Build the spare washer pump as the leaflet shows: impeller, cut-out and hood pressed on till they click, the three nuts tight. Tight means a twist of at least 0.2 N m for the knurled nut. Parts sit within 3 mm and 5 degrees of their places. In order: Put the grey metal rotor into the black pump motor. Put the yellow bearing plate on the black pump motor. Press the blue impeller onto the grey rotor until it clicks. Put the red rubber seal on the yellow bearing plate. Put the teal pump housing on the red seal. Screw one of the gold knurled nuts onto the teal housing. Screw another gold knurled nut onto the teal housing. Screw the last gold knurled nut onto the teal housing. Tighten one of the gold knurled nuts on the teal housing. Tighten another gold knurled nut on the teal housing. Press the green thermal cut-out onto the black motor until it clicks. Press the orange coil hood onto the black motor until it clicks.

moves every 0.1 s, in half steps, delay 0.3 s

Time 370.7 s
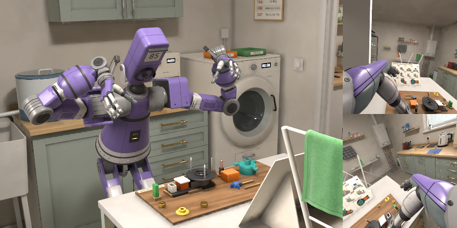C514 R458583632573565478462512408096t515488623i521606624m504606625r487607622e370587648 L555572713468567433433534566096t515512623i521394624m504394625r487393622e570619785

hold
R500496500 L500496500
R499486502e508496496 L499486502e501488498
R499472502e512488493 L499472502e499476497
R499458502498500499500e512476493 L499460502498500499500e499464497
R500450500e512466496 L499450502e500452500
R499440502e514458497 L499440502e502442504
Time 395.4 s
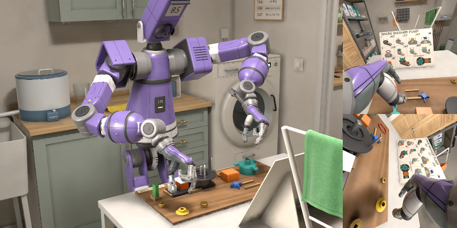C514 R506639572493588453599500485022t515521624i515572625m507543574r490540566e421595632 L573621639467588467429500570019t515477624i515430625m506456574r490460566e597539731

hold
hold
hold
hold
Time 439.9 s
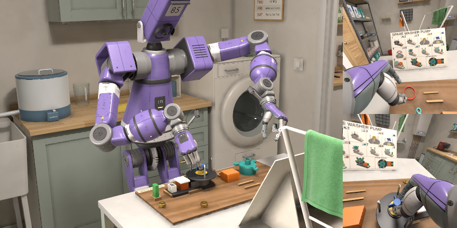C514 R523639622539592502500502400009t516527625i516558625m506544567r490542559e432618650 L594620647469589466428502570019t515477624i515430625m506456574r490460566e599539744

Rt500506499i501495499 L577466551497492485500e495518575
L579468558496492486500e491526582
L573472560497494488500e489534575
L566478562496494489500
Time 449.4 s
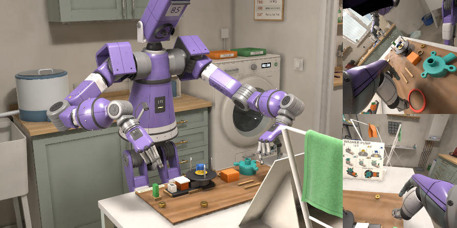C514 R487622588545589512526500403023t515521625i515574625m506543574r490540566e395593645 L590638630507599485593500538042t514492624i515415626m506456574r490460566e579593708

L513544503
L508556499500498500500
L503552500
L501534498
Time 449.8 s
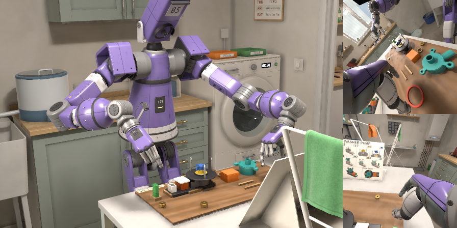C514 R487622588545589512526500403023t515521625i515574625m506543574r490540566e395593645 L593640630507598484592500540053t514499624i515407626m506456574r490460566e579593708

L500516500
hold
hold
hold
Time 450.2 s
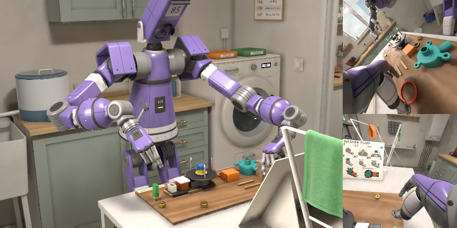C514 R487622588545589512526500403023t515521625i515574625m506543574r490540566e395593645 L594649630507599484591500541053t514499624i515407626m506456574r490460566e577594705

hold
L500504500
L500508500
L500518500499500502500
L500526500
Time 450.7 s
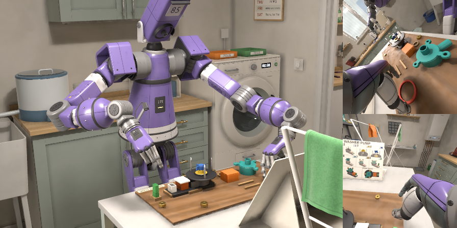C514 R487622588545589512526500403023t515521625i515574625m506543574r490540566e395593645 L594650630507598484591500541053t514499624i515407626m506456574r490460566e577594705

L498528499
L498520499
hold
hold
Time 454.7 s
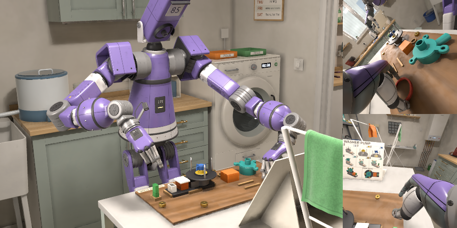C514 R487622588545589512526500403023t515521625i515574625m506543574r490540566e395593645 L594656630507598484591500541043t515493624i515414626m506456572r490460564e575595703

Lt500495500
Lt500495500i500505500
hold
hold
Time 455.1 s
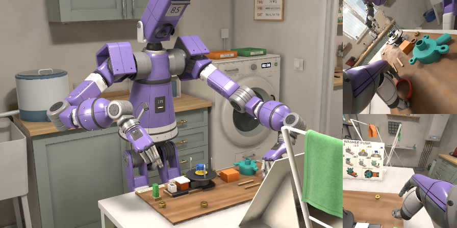C514 R487622588545589512526500403023t515521625i515574625m506543574r490540566e395593645 L594656630507598484591500541037t515489624i515418626m506456569r490459561e575595703

L500498500m500500501r500500501
L500486500m500500502r500501502
L500470500
L497446500m500500502r500501502
L493424499500502500500m500500502
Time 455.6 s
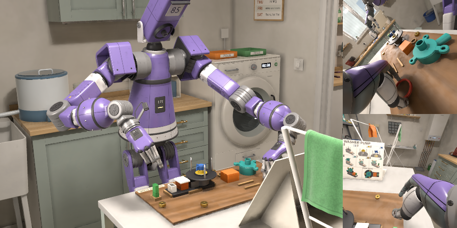C514 R487622588545589512526500403023t515521625i515574625m506543574r490540566e395593645 L594656630507598484591500541033t515486625i515420626m506456568r490459561e575595703

L476412499502506501500t500499500r500500502
L457410497502510501500
L435418495500514500500m500500501
L422426492500516500500
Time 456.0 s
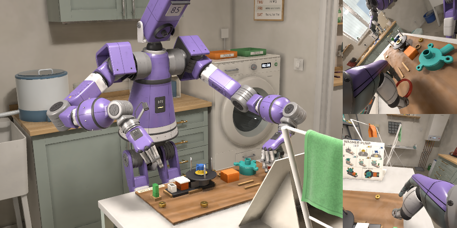C514 R487622588545589512526500403023t515521625i515574625m506543574r490540566e395593645 L593643630507598484592500540033t515486625i515421626m506457571r490460563e578595707

L409444492502520501500
L401460490500522503500i500501500
L395480491500524503500
L395492491502524501500
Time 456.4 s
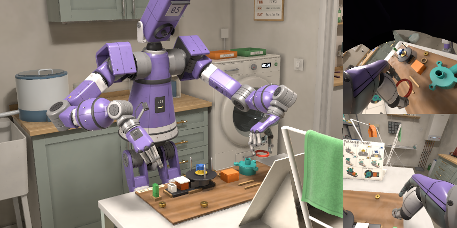C514 R487622588545589512526500403023t515521625i515574625m506543574r490540566e395593645 L579627628506598483595500531033t515486625i515421626m506457572r490460564e579594708

L392498489500524500500e471510475
L392500489500522500500m500500501
L393500490499522502500
L395502491500522503500e467504471
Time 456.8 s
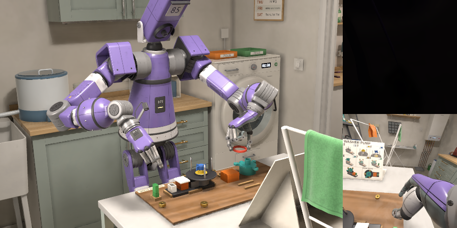C514 R487622588545589512526500403023t515521625i515574625m506543574r490540566e395593645 L561623627503599483599500517033t515486625i515420626m506457572r490460564e574597703

L402512492500522503500e479494475
L419524492500518500500e488488480
L442540495500514500500e487500490
L464546497499508502500e485512496
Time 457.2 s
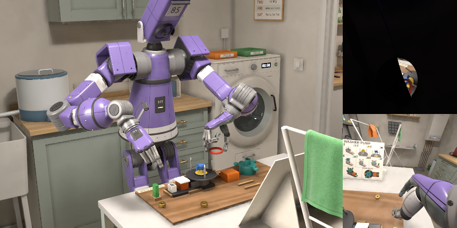C514 R487622588545589512526500403023t515521625i515574625m506543574r490540566e395593645 L536623624499598483600500499033t515486625i515420626m506457573r490460564e567598698

L483542499
L494526501500502500500
L500514500
hold
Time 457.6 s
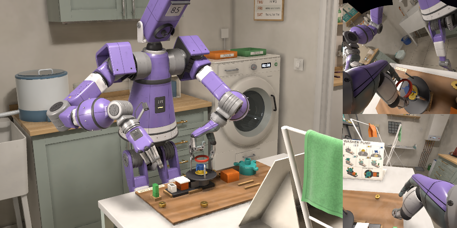C514 R487622588545589512526500403023t515521625i515574625m506543574r490540566e395593645 L525631623498598483600501490033t515486625i515420626m506457573r490460564e564598695

Lr500500501
hold
hold
hold
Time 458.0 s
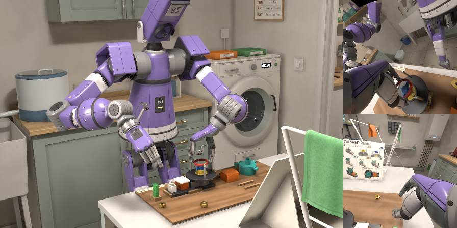C514 R487622588545589512526500403023t515521625i515574625m506543574r490540566e395593645 L525634623498599483599500490033t515486625i515420626m506457573r490460564e563599695

hold
L500502500
L499504502
L499506502
L499506502
L500508500
L500508500
L500508500
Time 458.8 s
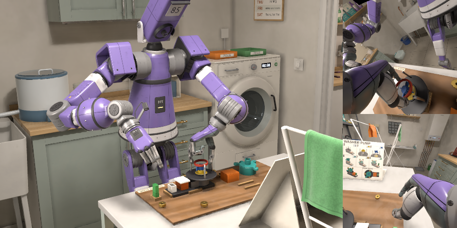C514 R487622588545589512526500403023t515521625i515574625m506543574r490540566e395593645 L525634624498599483599500490033t515486625i515420626m506457573r490460565e563600696

L500506500
L500506500
L500506500
hold
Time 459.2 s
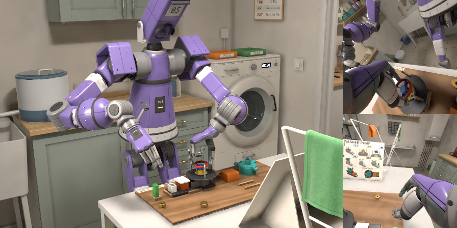C514 R487622588545589512526500403023t515521625i515574625m506543574r490540566e395593645 L525636624498598483599500490033t515486625i515420626m506457573r490460565e563600696

hold
hold
hold
hold
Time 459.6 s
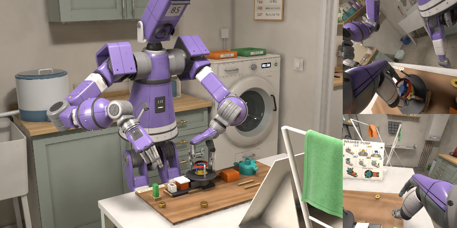C514 R487622588545589512526500403023t515521625i515574625m506543574r490540566e395593645 L525637624498599483599500490033t515486625i515420626m506457573r490460565e563600696

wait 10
Lt500503500i500498500
hold
hold
hold
hold
Li500501500
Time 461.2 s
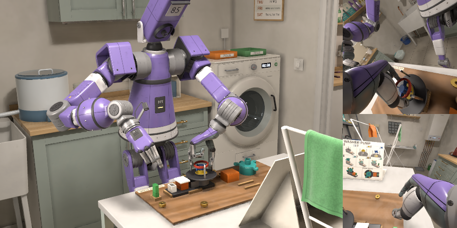C514 R487622588545589512526500403023t515521625i515574625m506543574r490540566e395593645 L525637624498599483599500490034t515487625i515420626m506457573r490460565e563600696

hold
Lt500499500
Lt500498500
Lt500497500
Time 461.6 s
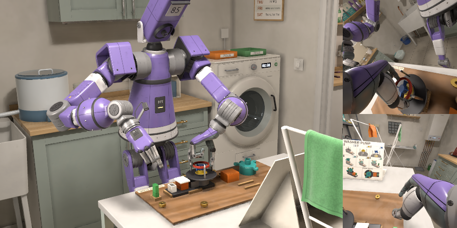C514 R487622588545589512526500403023t515521625i515574625m506543574r490540566e395593645 L525637624498599483599500490037t515489625i515418626m506457573r490460565e563600696

Lt500498500
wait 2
L498502499
L498504499
L498510499
L498514499
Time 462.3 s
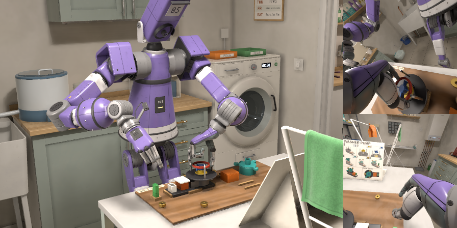C514 R487622588545589512526500403023t515521625i515574625m506543574r490540566e395593645 L525637624498599483599500490040t515491625i515416626m506457573r490460565e563600696

L497520500
L498524499
L500522500
L500518500
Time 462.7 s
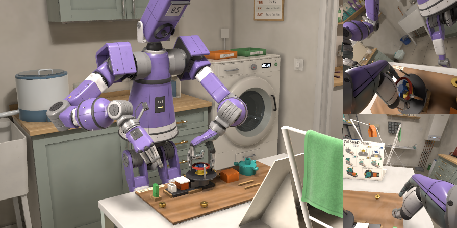C514 R487622588545589512526500403023t515521625i515574625m506543574r490540566e395593645 L524639623498599483599500490041t515492625i515416626m506457573r490460565e562601696

L500512500
L500508500
hold
hold
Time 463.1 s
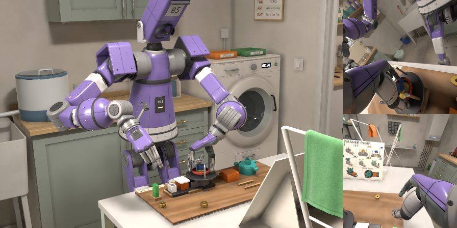C514 R487622588545589512526500403023t515521625i515574625m506543574r490540566e395593645 L524643623498599483599500490041t515492625i515416626m506457573r490460565e561602696

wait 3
Lt499503500i500498500
hold
Lt499503500
Lt499503500
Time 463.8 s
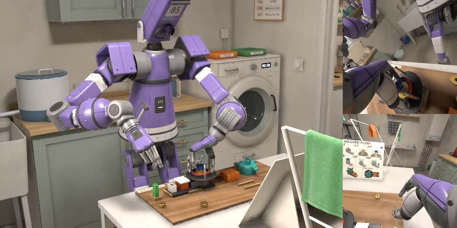C514 R487622588545589512526500403023t515521625i515574625m506543574r490540566e395593645 L524644623498598483599500490041t515492625i515416626m506457573r490460565e561603696

hold
Lt500502500
hold
hold
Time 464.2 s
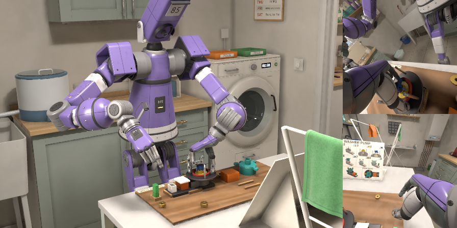C514 R487622588545589512526500403023t515521625i515574625m506543574r490540566e395593645 L524644623498599483599501490045t514496625i514415626m506457573r490460565e561603696

hold
L500494500
L500484500
L501464498i500498500
L500452500i501499500
L500444500
L500446500i501499500
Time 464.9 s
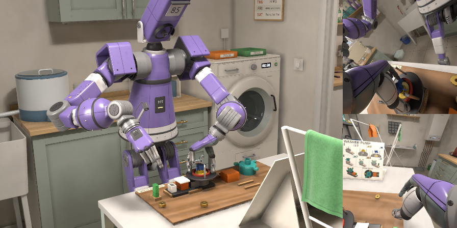C514 R487622588545589512526500403023t515521625i515574625m506543574r490540566e395593645 L524642623498599483599501490047t514497625i515414626m506457573r490460565e561602696

L500458500
L500472500i501499500
L500488500
hold
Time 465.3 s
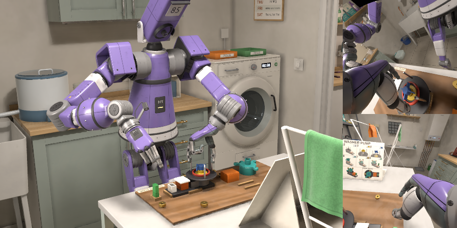C514 R487621588545589512526500403023t515521625i515574625m506543574r490540566e395593645 L524632623498598483599500490048t514497625i515413626m506457573r490460565e563599695

L500500500i501499500
hold
hold
L500498500499494502500t501502500i498495500m500500501r500500501
L500494500497488500500
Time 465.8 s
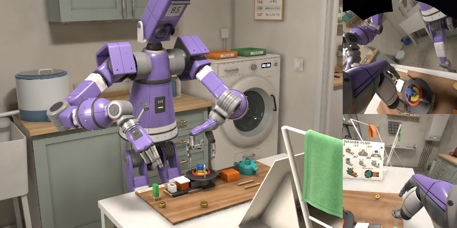C514 R487622588545589512526500403023t515521625i515574625m506543574r490540566e395593645 L524628623498599483599500490048t514497625i517411626m506457573r490460565e564598694

L499488502497476500500
L499484502496466499500
L499488502494454501500
L499494502493448499500
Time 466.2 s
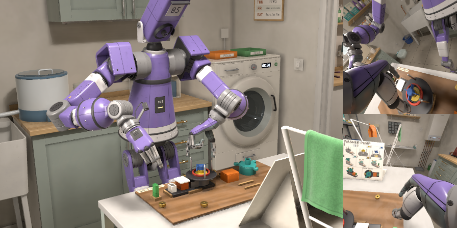C514 R487622588545589512526500403023t515521625i515574625m506543574r490540566e395593645 L524628623498598482600501494052t514499625i516407626m506457574r490460566e564598695

L498500503493444499500
L498500503494446498500
L497500500494444498500
L497500500494444495500
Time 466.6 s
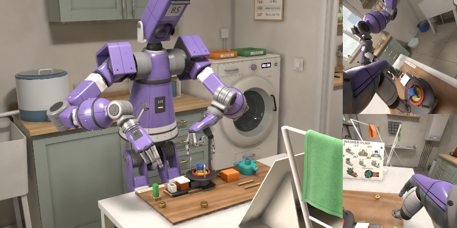C514 R487622588545589512526500403023t515521625i515574625m506543574r490540566e395593645 L524625624506597479596500529053t515499625i515406626m506457574r490460566e567603702

L497500500494444495500
L497502500495444496500
L497504500495444496500
L496510499495444493500
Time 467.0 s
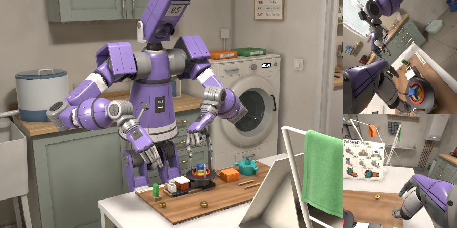C514 R487622588545589512526500403023t515521625i515574625m506543574r490540566e395593645 L524625624517596479577500563053t515499625i515406626m506457574r490460566e566608707

L498516499496448492500
L498520499498458493500
L498518499500470497500
L498512499500482497500
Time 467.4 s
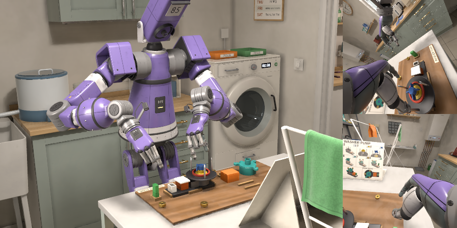C514 R487622588545589512526500403023t515521625i515574625m506543574r490540566e395593645 L524627624527595484547501588053t515499625i515406626m506457574r490460566e561612708

L500504500500492497500
hold
hold
hold
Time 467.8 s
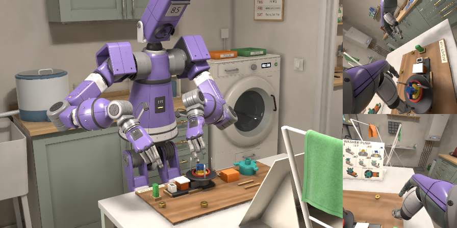C514 R487622588545589512526500403023t515521625i515574625m506543574r490540566e395593645 L524629624532594489530501595053t515499625i515406626m506457574r490460566e556615707

L500510500
L500522500
L500538500
L500548500
L502548501
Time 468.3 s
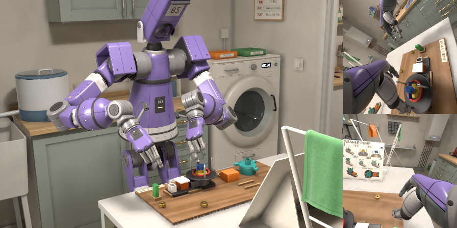C514 R487622588545589512526500403023t515521625i515574625m506543574r490540566e395593645 L524631624533594490529500596053t515499625i515406626m506457574r490460566e555615707

L502542501
L500530500
L500520500
L499510502
